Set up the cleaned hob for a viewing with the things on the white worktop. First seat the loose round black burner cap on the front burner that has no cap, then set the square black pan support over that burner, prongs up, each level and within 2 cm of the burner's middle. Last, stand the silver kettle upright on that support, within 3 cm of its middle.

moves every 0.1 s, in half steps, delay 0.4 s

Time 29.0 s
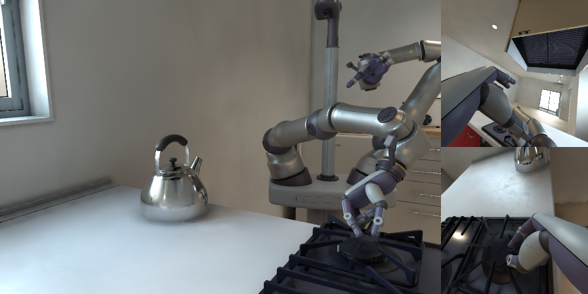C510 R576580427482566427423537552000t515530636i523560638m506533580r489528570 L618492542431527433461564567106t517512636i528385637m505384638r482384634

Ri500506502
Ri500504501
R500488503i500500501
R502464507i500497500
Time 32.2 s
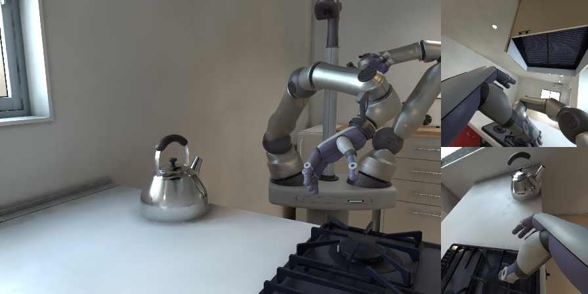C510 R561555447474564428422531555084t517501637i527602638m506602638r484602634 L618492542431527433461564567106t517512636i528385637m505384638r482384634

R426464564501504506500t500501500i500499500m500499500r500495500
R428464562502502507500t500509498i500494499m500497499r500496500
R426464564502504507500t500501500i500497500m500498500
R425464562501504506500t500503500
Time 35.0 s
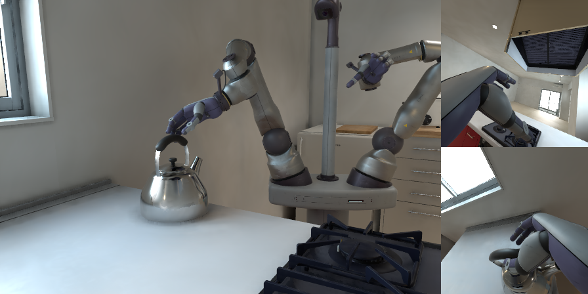C510 R470535504454557432424513563042t517522637i525581638m505581638r485582634 L618492542431528433461564567106t517512636i528385637m506384638r482384634

hold
hold
Rt500504500i500495500m500495500r500495500
hold
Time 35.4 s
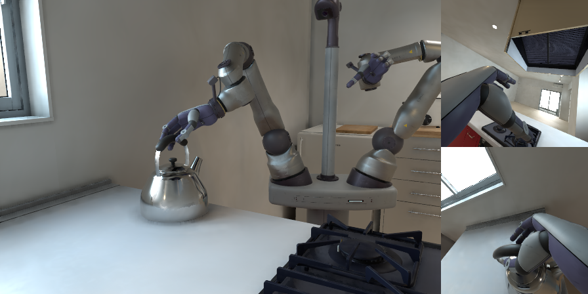C510 R467539500454557432424513564042t517522637i525581638m506581638r485582634 L618492542431527433461564567106t517512636i528385637m506384638r482384634

Rt500504500r500495500
Rt500504500i500495500m500495500r500495500
Ri500495500r500495500
Rt500503500m500495500r500495500
Rt500499500i500495500m500495500r500495500
Ri500495500r500495500
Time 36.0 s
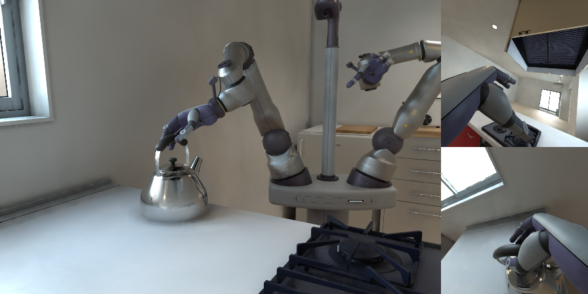C510 R467539500454557432424513563034t517525637i525576638m505576638r486577634 L618492542431527433461564567106t517512636i528385637m506384638r482384634

Ri500495500m500495500r500495500
Ri500495500m500495500r500495500
Ri500495500r500495500
Ri500500499m500495500r500495500
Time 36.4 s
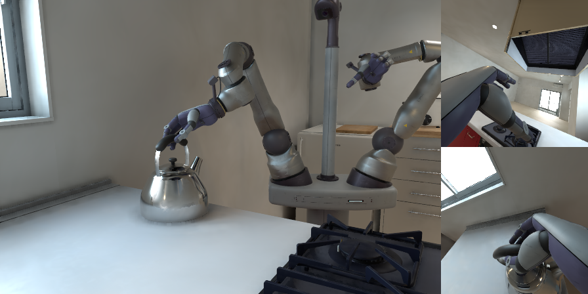C510 R467539500454557432424513563027t517527637i524571638m505571638r486571634 L618492542431527433461564567106t517512636i528385637m505384638r482384634

Ri500501499m500495500r500495500
Rr500495500
Rm500495500r500495500
Rt500506500i500499500m500499500r500499500
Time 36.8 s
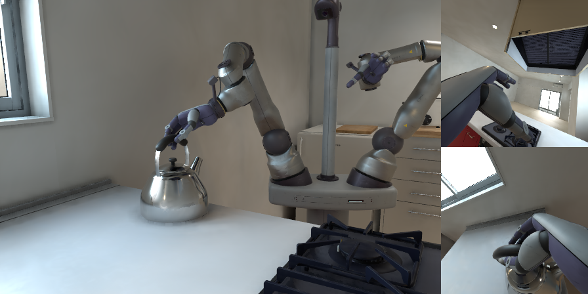C510 R467539500453557432424513564023t517526637i524566638m506565638r487565634 L618492542431527433461564567106t517512636i528385637m505384638r482384634

Rt501513498i500495499m500498499r500501500
Rt501516497i499493498m500497498
R500492500t501516496i499492497m500495497r500499499
R502480501t502518495i499490497m500494497r500498499
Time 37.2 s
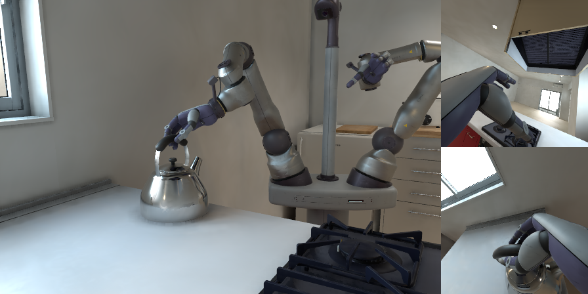C510 R467539500454557432424513563022t517526637i524567637m505561638r488559634 L618492542431527433461564567106t517512636i528385637m506384638r482384634

R504462498t502521494i499488496m500493496r500497499
R508444494t503523492i499486495m500492495r500497499
R519428490500498500500t504526491i499485494m500491495r500496498
R534420478500496500500t505528490i499485494
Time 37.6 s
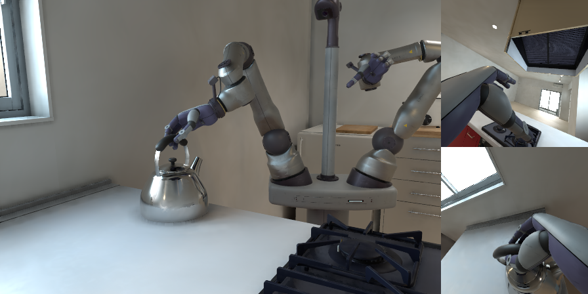C510 R467539500454557432424513563017t516530637i524567638m505560638r487560634 L618492542431528433461564567106t517512636i528385637m505384638r482384634

R549430463500492500500
R563450449500484500500i499484494r500498499
R574470442500480500500
R578486437500480500500
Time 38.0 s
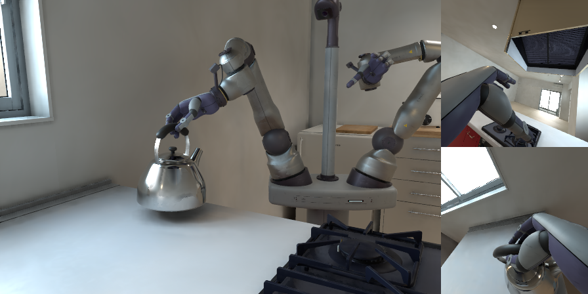C510 R469528498454557432424513563016t515531636i524566637m506560638r487559634 L618492542431528433461564567106t517512636i528385637m505384638r482384634

R582494436500480500500
R581496437500480500500
R581494437500480500500
R579494436498480499500
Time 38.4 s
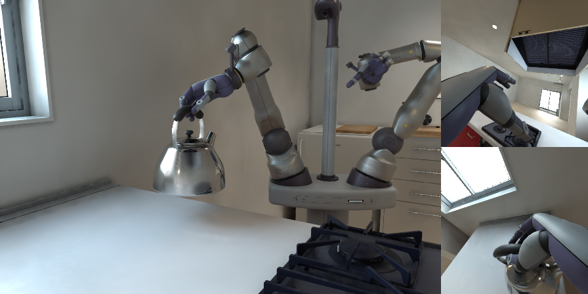C510 R482517488461557428418513555016t516531636i524566637m506560638r488559633 L618492542431528433461564567106t517512636i528385637m506384638r482384634

R578494437498480499500
R581494437500480500500
R581494437500480500500
R578494437500480500500
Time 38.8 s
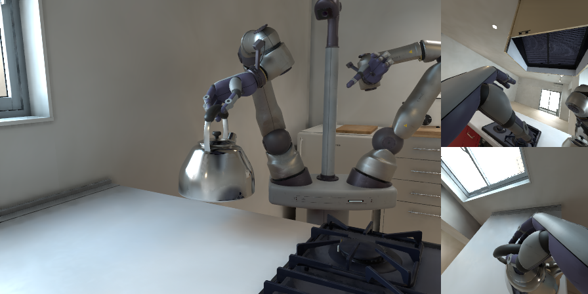C510 R501517473472558423410513542016t516531636i524566637m505560638r488559633 L618492542431528433461564567106t517512636i528385637m506384638r482384634

R578494437500482500500
R579494436500482500500t506527490
R581494437500480500500
R580494439500480500500
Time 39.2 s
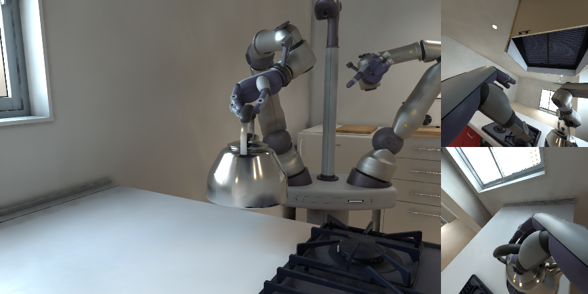C510 R519516458484557420405513529016t516531636i524566637m505560638r488559633 L618492542431528433461564567106t517512636i528385637m505384638r482384634

R579494436500480500500
R579494436498480499500
R579494436498480499500
R576496441500482500500
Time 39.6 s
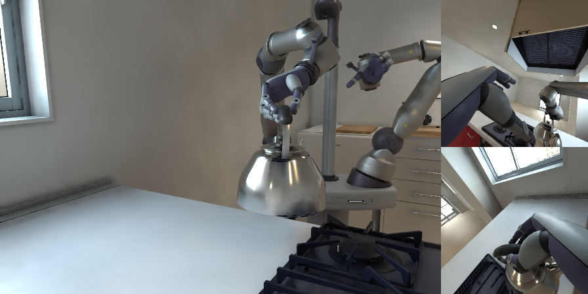C510 R537516444495558418402513515016t516531636i524567637m506560638r488559633 L618492542431528433461564567106t517512636i528385637m506384638r482384634

R565504447500486500500
R554516457497490500500
R540520468497494500500
R529518477
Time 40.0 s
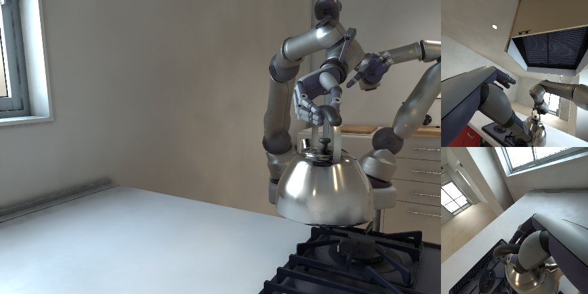C510 R556516429507558419401513500016t517531636i524567638m505560638r488559633 L618492542431528433461564567106t517512636i528385637m506384638r482384634

R515512489
R507504498i499483493r500499500
hold
hold
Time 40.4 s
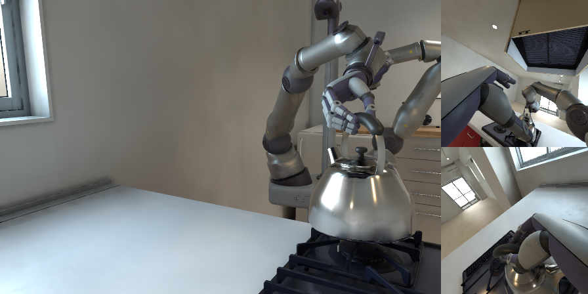C510 R568520419514558419401513492016t517531636i524567638m506560638r488559633 L618492542431528433461564567106t517512636i528385637m506384638r482384634

R499496502
R499500502
R499506502
R499512502
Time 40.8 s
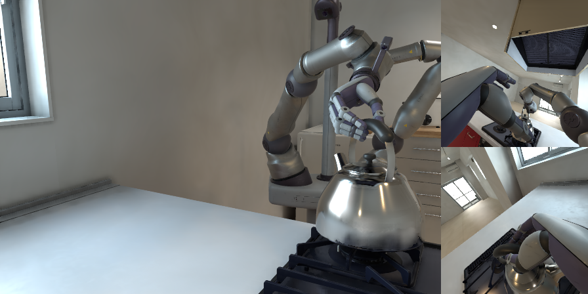C510 R570522418514557419401513492016t517531636i524567637m505560638r488559633 L618492542431528433461564567106t517512636i528385637m506384638r482384634

R499512502
R499512502
R500512503
R500510503503500500500
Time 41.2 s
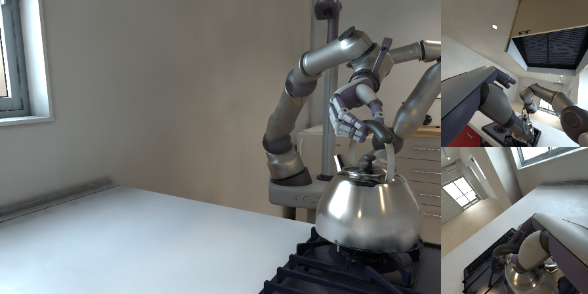C510 R570523418514557419401513492016t517531636i524567637m506560638r488559633 L618492542431528433461564567106t517512636i528385637m506384638r482384634

Rt503526491i499482493m500492496
R500504500
hold
hold
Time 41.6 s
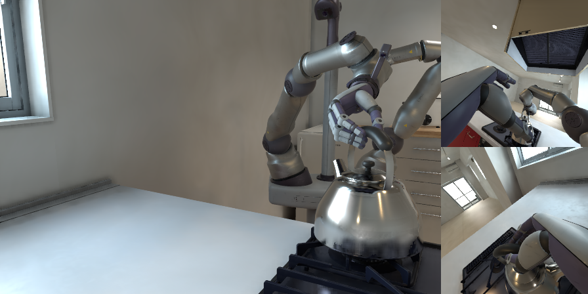C510 R570526418514557419401513492016t517531636i524567637m505560637r488559633 L618492542431527433461564567106t517512636i528385637m506384638r482384634

R501506498500500500500t501514496i499491497m500496498
R501504498t499500500i500501500m500501500r500501500
Rt500499500
Rt500499500i500501500m500502500r500502500
Rt500498500i500501500m500502500r500503500
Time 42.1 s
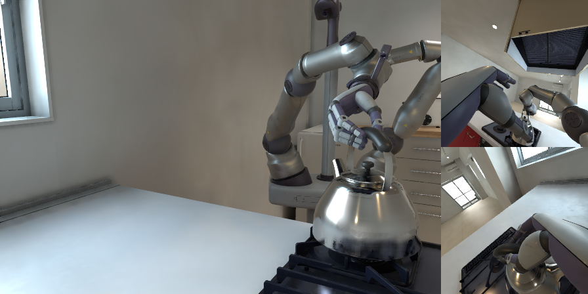C510 R570526418514557419401513492016t517531636i524567637m506559637r488558633 L618492542431527433461564567106t517512636i528385637m506384638r482384634

Rt500498500i500502500m500503500r500503500
Rt500492500i501509500m500512500r499512500
Rt500489500i501514500m500514500r499516500
Rt500485500i502518500m500518500r498521501
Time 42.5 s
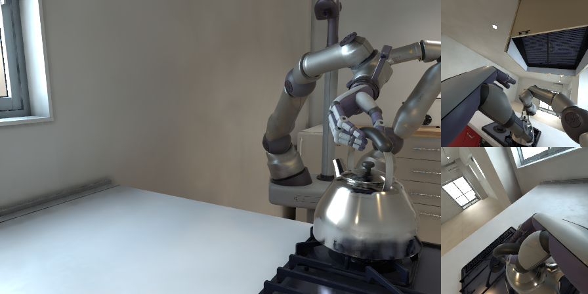C510 R570527418514557419401513492019t517529636i524569638m506561637r487559633 L618492542431527433461564567106t517512636i528385637m505384638r482384634

Rt500484500i502518500m500518500r498522501
Rt500483500i502518500m500522500r498517501
R500498503t500490500i501510500m500517500r499515500
R497488516r499510499
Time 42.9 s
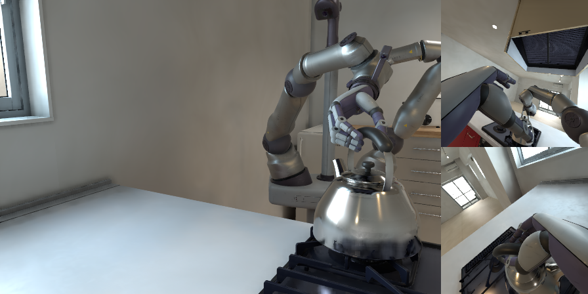C510 R570527418514558419401513492035t517523636i525577638m505571638r487570633 L618492542431527433461564567106t517512636i528385637m506384638r482384634

R493476533
R491464555
R488456571
R486452579
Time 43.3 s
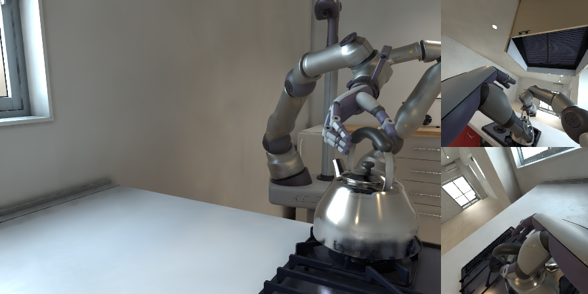C510 R570527418514557419401513492076t517504637i527598638m506595638r484593634 L618492542431527433461564567106t517512636i528385637m505384638r482384634

R486456579
R489466564
R491476545
R496490523
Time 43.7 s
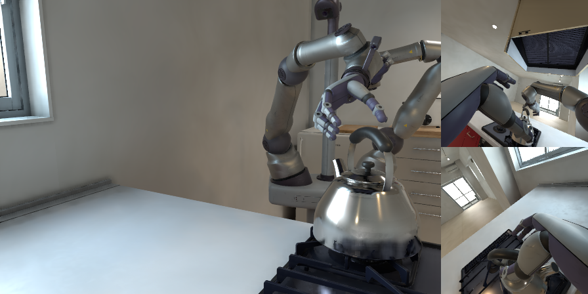C510 R568519429514557419401513492079t517503637i527598638m505598638r484599634 L618492542431527433461564567106t517512636i528385637m505384638r482384634

hold
R500500500
hold
hold
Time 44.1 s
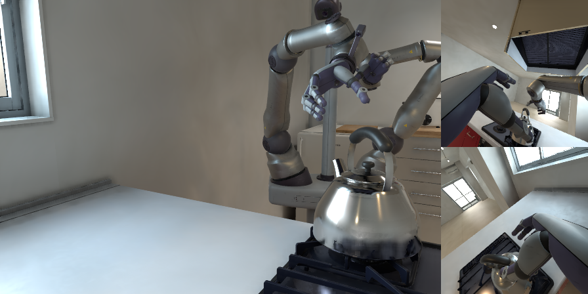C510 R566511443514557419401513492079t517503637i527598638m506598638r484599633 L618492542431527433461564567106t517512636i528385637m506384638r482384634

hold
hold
hold
hold
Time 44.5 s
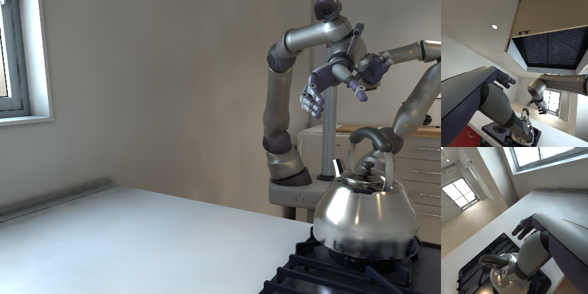C510 R566511444514557419401513492079t517503637i527598638m505598638r484599633 L618492542431527433461564567106t517512636i528385637m506384638r482384634

hold
hold
hold
hold
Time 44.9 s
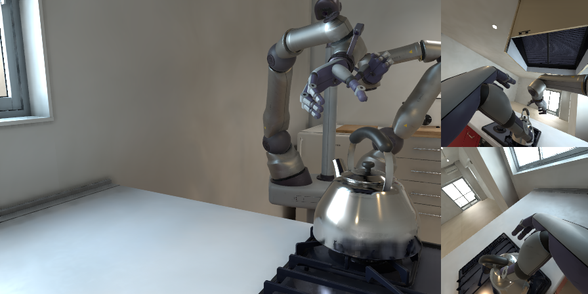C510 R566511444514557419401513492079t517503637i527598638m506598638r484599633 L618492542431527433461564567106t517512636i528385637m506384638r482384634

hold
hold
hold
hold
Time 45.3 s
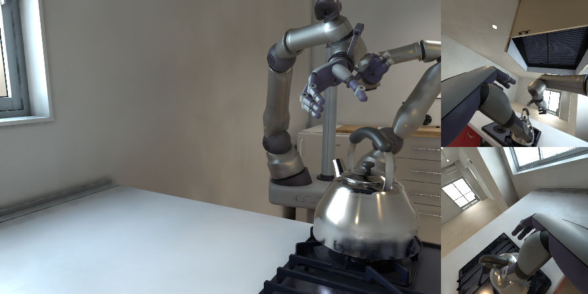C510 R566511444514557419401513492079t517503637i527598638m506598638r484599633 L618492542431527433461564567106t517512636i528385637m505384638r482384634

done
